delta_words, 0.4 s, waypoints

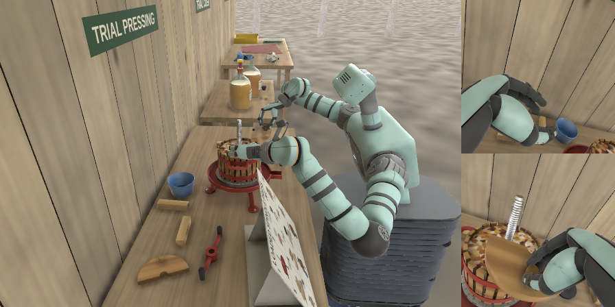R 136 512 1153, -21 91 -37, -93 -6 37, 9, tips 12 27 104, 20 48 105, 5 49 105. L 21 446 831, -22 43 88, 97 0 25, 30, tips 13 -18 104, 20 -60 105, 5 -61 105. Base. Camera 816, -1 48 87, 100 2 0

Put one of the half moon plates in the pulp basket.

R left 40 down 10 near 47 ccw 3 tipleft 1 close 9t502512497i499492497m500495498 L right 0 tipaway 0 close 1t500500500i500500500m500500500 B500500500
